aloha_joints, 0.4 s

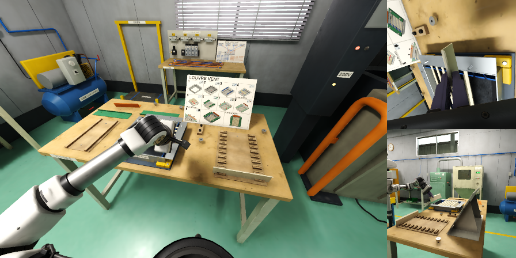R joints -87 87 73 136 106 72 50, 687 89 143, 64 -11 -76, -74 16 -65, 6. Torso joints 549. Base. Head 0 39. Camera 256 0 551, 78 0 -63, 0 -100 0
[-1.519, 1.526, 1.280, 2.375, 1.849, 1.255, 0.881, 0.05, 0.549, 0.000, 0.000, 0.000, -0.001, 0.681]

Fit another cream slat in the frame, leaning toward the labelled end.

[-1.656, 1.423, 1.323, 2.264, 1.862, 1.146, 1.148, 0.00, 0.549, 0.000, 0.000, 0.000, -0.001, 0.681]
